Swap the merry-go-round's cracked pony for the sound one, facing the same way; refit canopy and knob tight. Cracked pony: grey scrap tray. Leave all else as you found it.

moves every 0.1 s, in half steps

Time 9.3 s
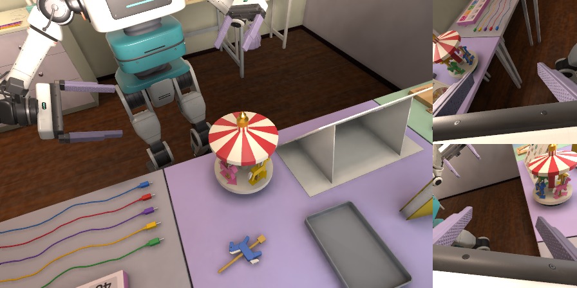C548 R417601374582541540522541412128e321602403 L496603449451557434432523570128e510614547

R500500500500500500460 L500500500500500500460
R500498500503502503460 L499498496500498500460
R500496503505506509460 L497494490503498500460
R498494507510514518500 L492488475507496499500
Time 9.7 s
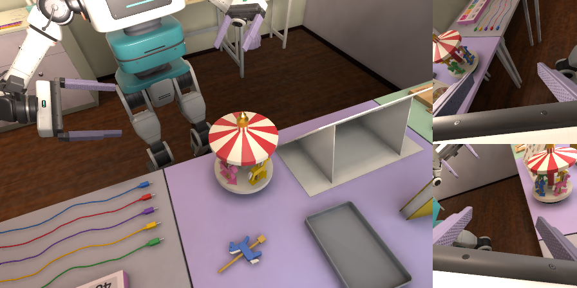C548 R417601374581543539519543412128e320601403 L496602448452558434431522569128e511613546

R498490510516522528500 L488480461510492500500
R496486511521526535460 L486474452513490500460
R495486512522530536464 L485472447514488501462
R496488511521530532500 L486474449513488500500
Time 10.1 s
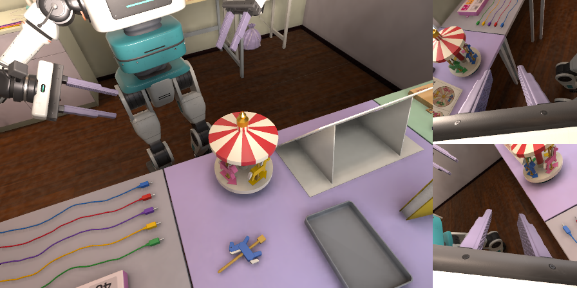C548 R416598377575560529485558420052e315592401 L492597436457565437426514566052e529600539

R496488511517528527500 L487478456510490500500e565410472
R495488509515526524500 L489480462508492501500e552410478
R496490508512524521500 L492480465507490502500e536440462
R496490508511524519500 L492480465506490501500e523490437
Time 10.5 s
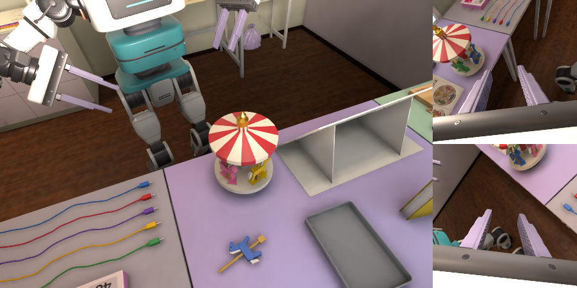C548 R416596379568570522459561432052e313584398 L490592428462570439421510561052e541581532

R496490508511526519500 L491482464506492501500e515516418
R496488508514530523500 L488480461508492501500
R495486509515536524500 L486476452512488498500
R495484512515542527500 L484472446513486497500
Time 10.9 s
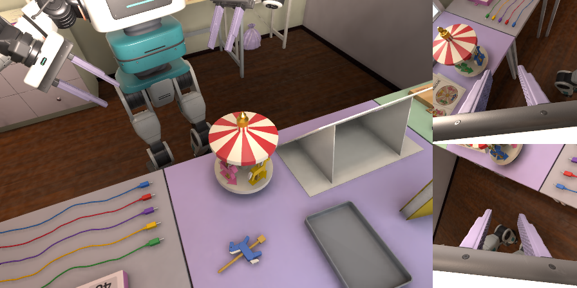C548 R415593381559580513434557451052e314579395 L487588419467575442417506555052e544584510

R493484514513544528500 L484470446512486498500
R493482514512546527500 L485470447512486498500
R493482514510548525500 L485472447512486498500
R495482512508548522500 L485472447510486500500
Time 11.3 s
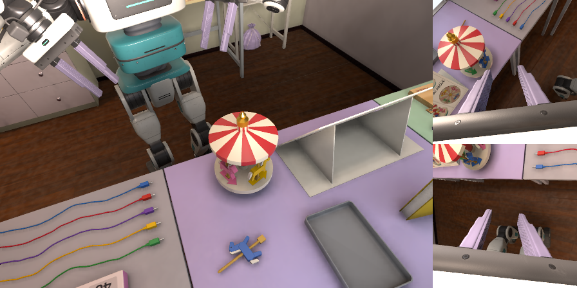C548 R413589384544590501412544483052e322574387 L484581407474581447411502546052e542578485

R495482512507550521500e527452473 L486474449510486500500
R492482512505550519500e521432478 L488478458509488498500e482460444
R490480513503552519500e523428481 L491484474504492499500e491470471
R493480514501550517500e529430481 L496490485e499490493
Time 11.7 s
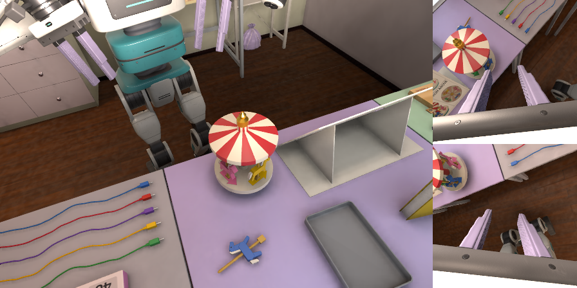C548 R411585386528595489407530520052e328562382 L481577399478584450408500539052e538570472

R495480512500548516500e528432487 L499496493500498500500e496496493
R495484509499542511500e525442492
R495488507498530507500e519464495
R497494503498516504500e512478498
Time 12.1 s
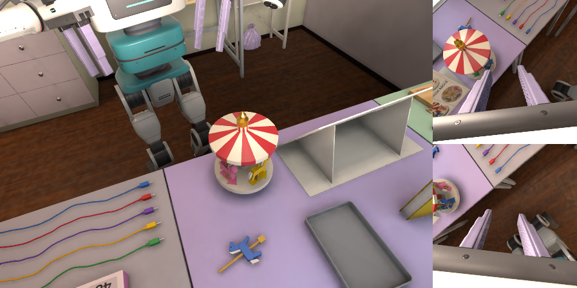C548 R410582388517597482414523545052e334549380 L481577398479584450408500539052e537569471

R498498501500506503500
Re495488504
L500500500
hold
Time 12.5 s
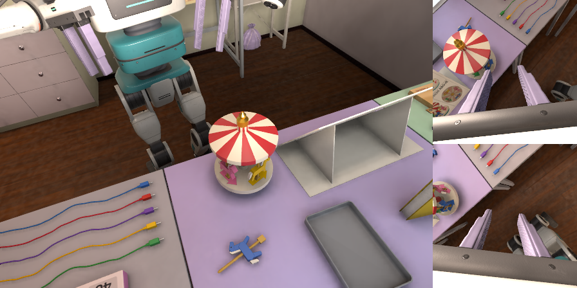C548 R410582388516597481414523546052e334547380 L481577398479584450408500539052e537569471

hold
hold
B501500502
B504500511
B509500523
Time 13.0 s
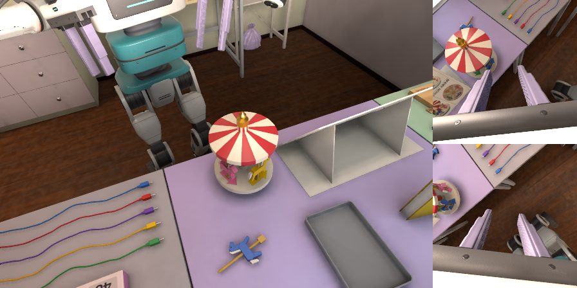C548 R413582387516597482413523544052e336547379 L484577399480584449407500537052e538569472

R503500500 B513500536
L503502500 B518501547
R503500500 B521501557
L503500500 B524502565
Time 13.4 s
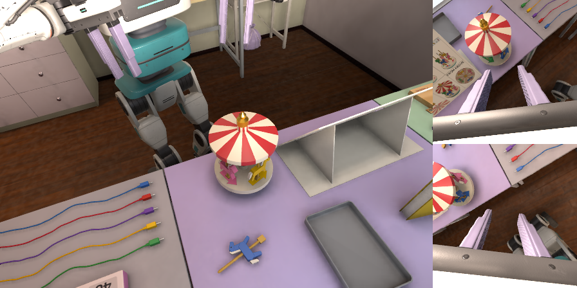C548 R433582382519597485407523530052e356547363 L502577405488584447402500522052e543569484

L503500500 B526502570
B527502573
B528502574
B527502573
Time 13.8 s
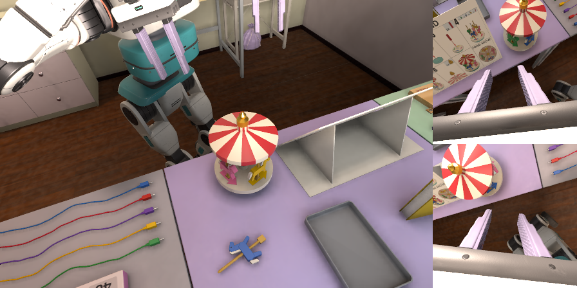C548 R465582380522597489403523508052e393547344 L526577417500584445400500499052e548569504

B526501570
B523501564
B520501556
B517501546
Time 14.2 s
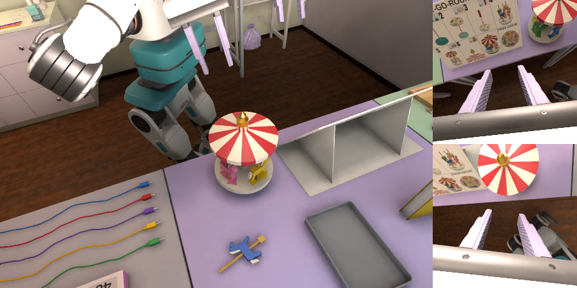C548 R490582384523597494403522490052e429547335 L544577432510584446402500481052e549569522

B513501535
L499500498 B509500523
R497500500 B504500510
R496500498 L497498497 B505500495
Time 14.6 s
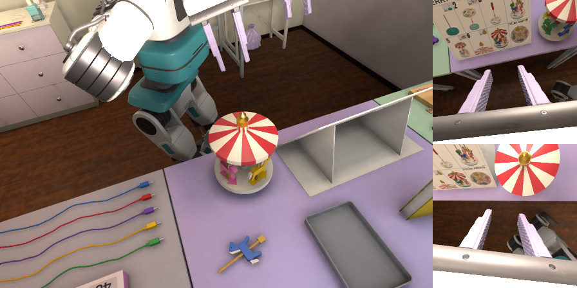C548 R498582386523597495404522484052e443547333 L549577437513584447403500475052e548569529

B513500479
B525499462
L503504495 B535498449
R502502496 B541498440
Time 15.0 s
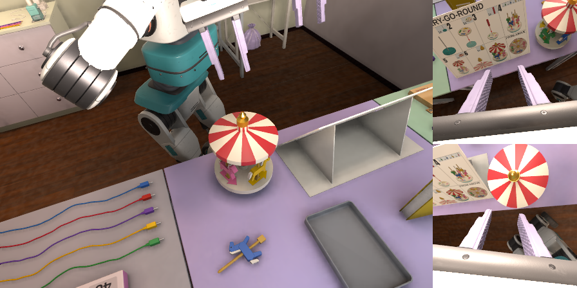C548 R497582373523597492403523497052e437547329 L554577417507584446401500487052e563569512

B543498435
R497500500500502500500 B542498436
B538498442
R500500500 B532498452
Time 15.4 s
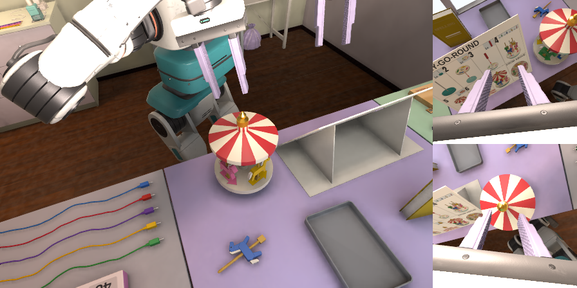C548 R495582356521597488404523514052e426547322 L558577390497584446400500504052e585569478

B522499466
B511499483
R499498506500498500500
R501498504 L499498506
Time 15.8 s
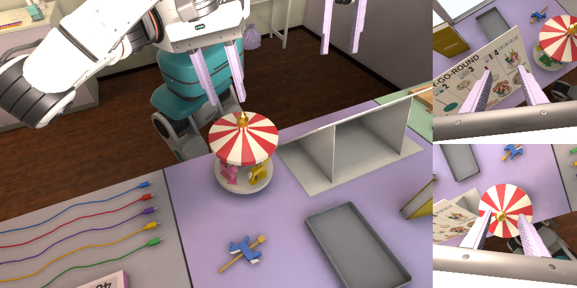C548 R493582350520597487405523520052e422547320 L558577380494584446401500511052e591569465

hold
hold
hold
hold
R501502502501502502500
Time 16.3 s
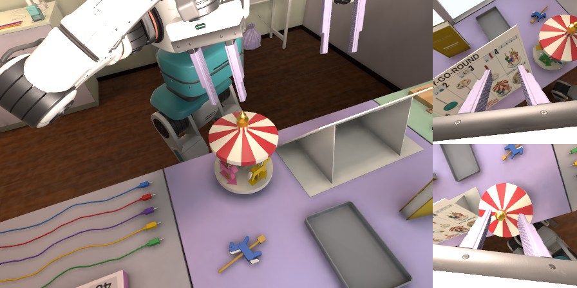C548 R493582350520597487405523520052e422547320 L558577380494584446401500511052e591569466

R515508506507514505500e517482502
R526516510513526510500e528470503
R526526512516534513500e529468504
R519532510514538514500e528472505
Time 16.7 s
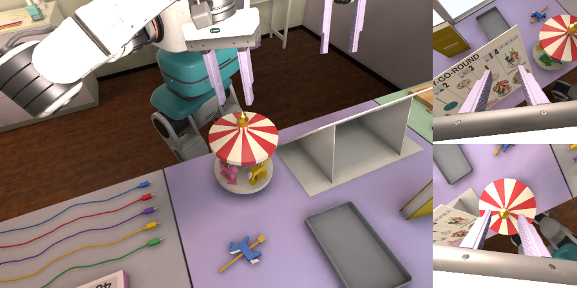C548 R497585352512599493408514537052e428542321 L559577380494584446401500511052e591569466

R515532508511536514500e528484503
R514528507510530512500e530496501
R509518505508522509500e521498501
R505510503505514506500e508492501
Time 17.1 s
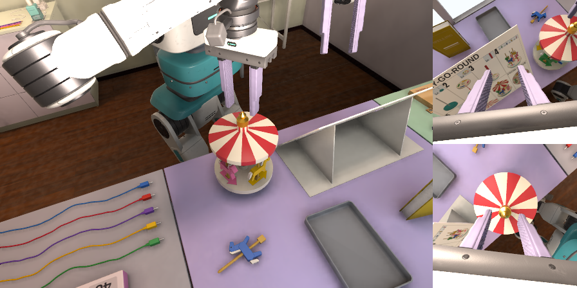C548 R500591353502600498418502557052e434540321 L559577380494584446401500511052e591569466

Re500488503
R500502500
hold
hold
hold
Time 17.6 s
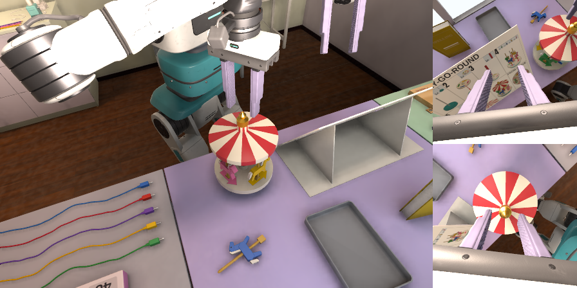C548 R500592354500600500420500560052e434538322 L559577380494584446401500511052e591569466

R500512500
R500526500
R498538501
R498542501e495512497
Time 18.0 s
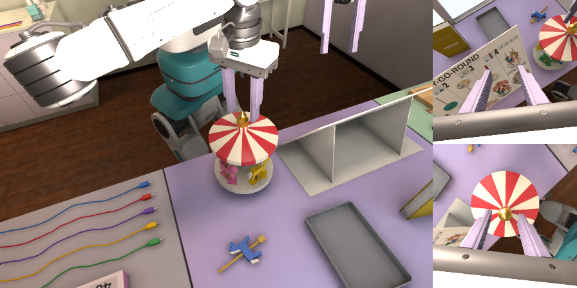C548 R500597354500600500420500560052e434540321 L559577380494584446401500511052e591569466

R500534500
R500520500
R500510500
hold
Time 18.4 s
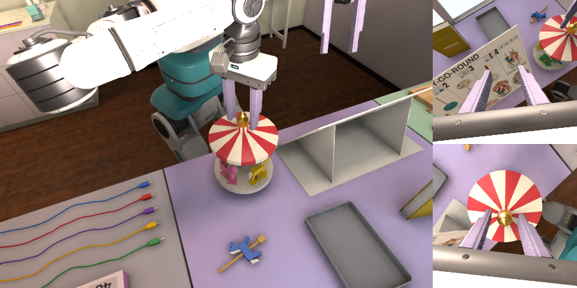C548 R500602354500600500420500560052e433542321 L559577380494584446401500511052e591569466

R500502500
R500500500500500500460
R500500500500500500460
R500500500500500500460
hold
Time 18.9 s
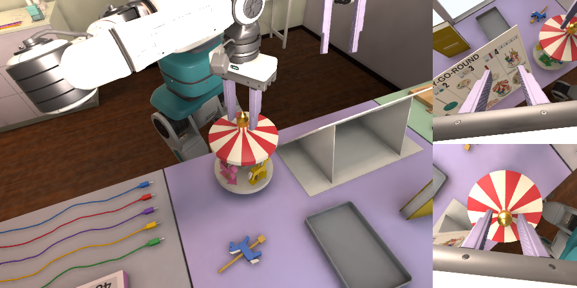C548 R500602354500600500420500560038e433542321 L559577380494584446401500511052e591569466

R500500500500500500462
hold
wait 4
R500508500
R500514500500498500500
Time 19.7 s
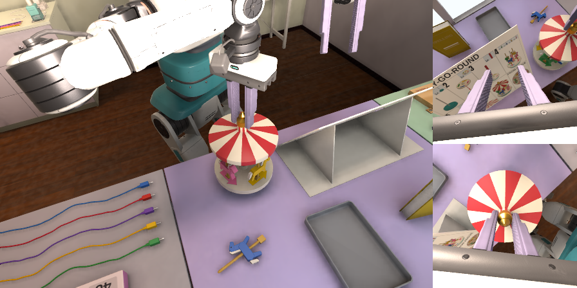C548 R500602354500600500420500560028e433542321 L558577380494584446401500511052e591569466

R500516500500484500500
R500516500500468500500
R500514500501460502500
R500514500501460502500
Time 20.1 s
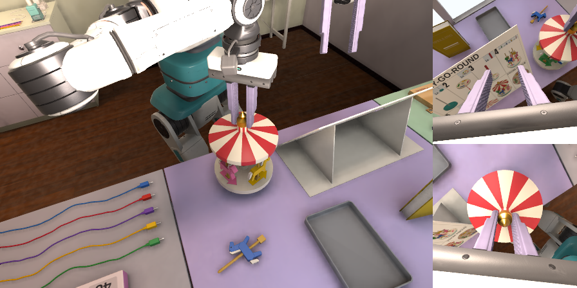C548 R500603354500600500409500540027e433543321 L558577380494584446401500511052e591569466

R500514500500474500500
hold
hold
R500512500501454502500
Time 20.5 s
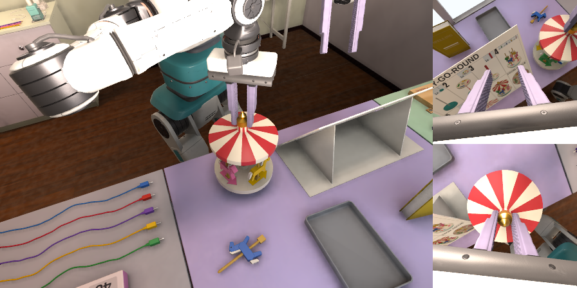C548 R500603354500600500404500529027e434544320 L558577380494584446401500511052e591569466

R500512500501408502500
R500510500500394500500e497510497
R500510500500392500500
R500508500500392500500
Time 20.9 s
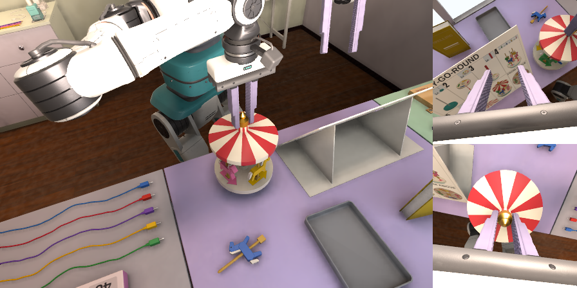C548 R500603354500600500412500452027e434545320 L558577380494584446401500511052e591569466

R500508500500392500500
R499508498500392500500
R499506498500392500500
R499506498500392500500e500504500
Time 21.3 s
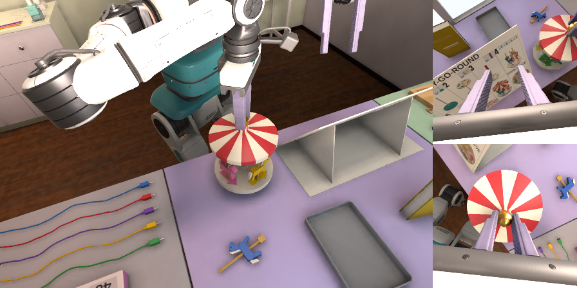C548 R500603354500600500465500406027e435549320 L559577380494584446401500511052e591569466

R499504498500392500500
R499504498500392500500
R499502498500392500500
R499502498500392500500
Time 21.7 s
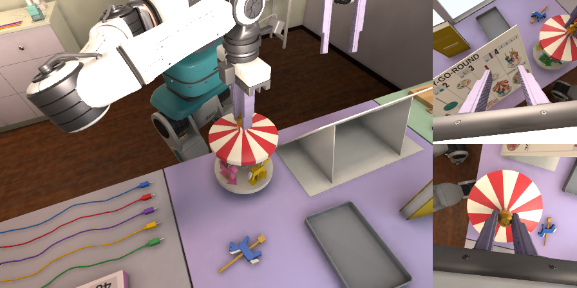C548 R500603354500600500553500415027e435550319 L559577380494584446401500511052e591569466

R499502498500392500500
R499500498500394500500
R500500497500394500500e503502500
R500498497499392498500
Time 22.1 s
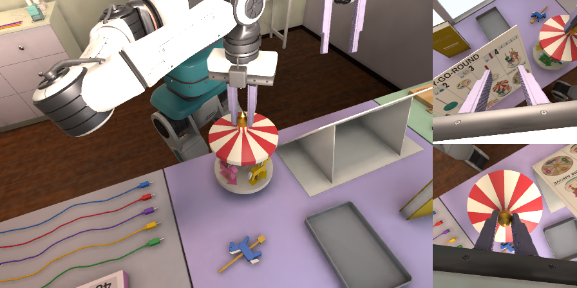C548 R500603354500600500598500481027e436552319 L558577380494584446401500511052e591569466

R500498497499392498500
R500498497500394500500e494492499
R500498497500394500500
R500498497500394500500e497496500
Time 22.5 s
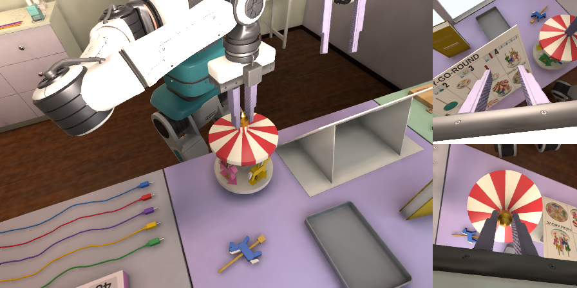C548 R500603354500600500581500559027e436552319 L559577380494584446401500511052e591569466

R500496497500394500500
R500496497500394500500
R502498499500394500500
R502496499500394500500
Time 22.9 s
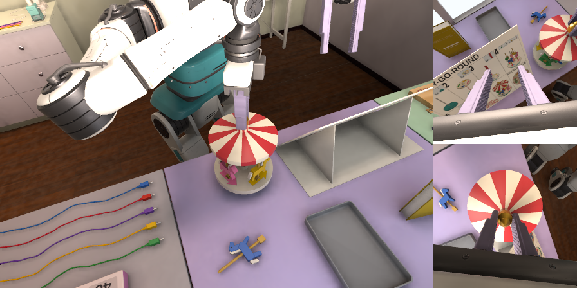C548 R500602354500600500513500599027e436554319 L558577380494584446401500511052e591569466

R502496499500400500500
R502498499500438500500
hold
R502498499500496500500
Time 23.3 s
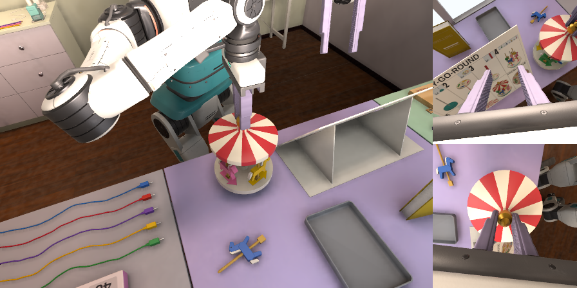C548 R500602354500600500475500597027e437555319 L558577380494584446401500511052e591569466

hold
hold
R502498499500502500513
R502500499500510500500
R502498499500546500500e494488499
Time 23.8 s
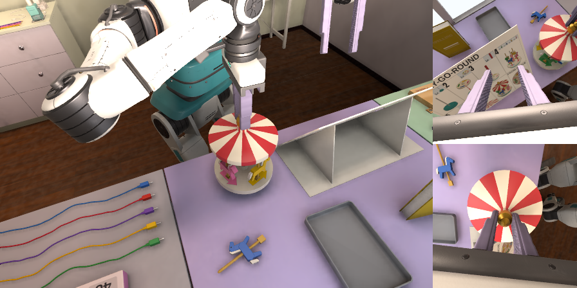C548 R500602354500600500477500597027e437555319 L558577380494584446401500511052e591569466

R502498499500586500500
R501498502500604500500
R498500501500608500500
R500500500502606499500
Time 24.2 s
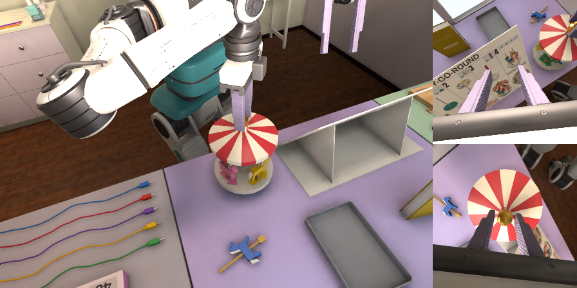C548 R500602354500600500548500588040e436553319 L559577380494584446401500511052e591569466

R500500500502606499500e493488501
R500500500500606500500
R498500501500606500500
R500500500500606500500
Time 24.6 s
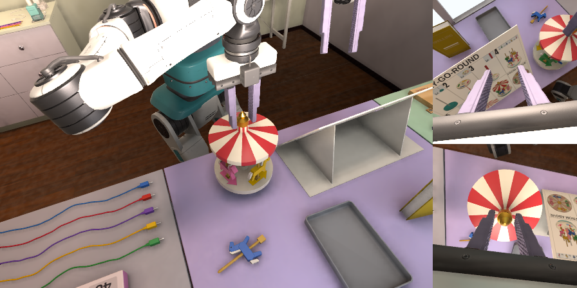C548 R500602354500600500596500526040e435551319 L559577380494584446401500511052e591569466

R500500500500606500500e496486501
R501500502500606500500
R500500500500606500500
R500500500500606500500
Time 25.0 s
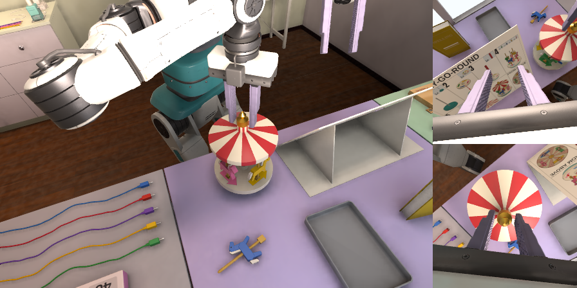C548 R500602354500600500590500457040e435548320 L559577380494584446401500511052e591569466

R500500500502606499500e494488502
R500500500502606499500
R500500500500606500500
R500500500500606500500
